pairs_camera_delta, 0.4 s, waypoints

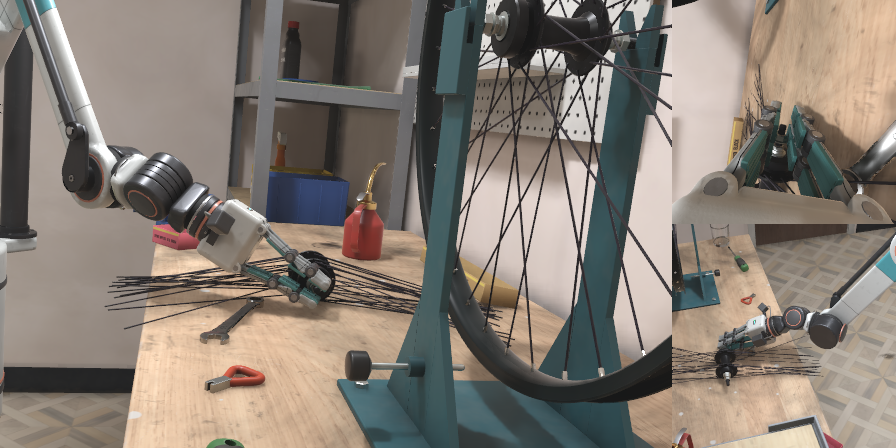R -34 87 977, 84 55 -2, -55 83 7, 16. Camera 275, 10 -98 -15

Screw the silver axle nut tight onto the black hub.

position x=+4 y=-4 z=+1 rotation rx=-4.0 ry=-6.0 rz=+35.1 grip=-16
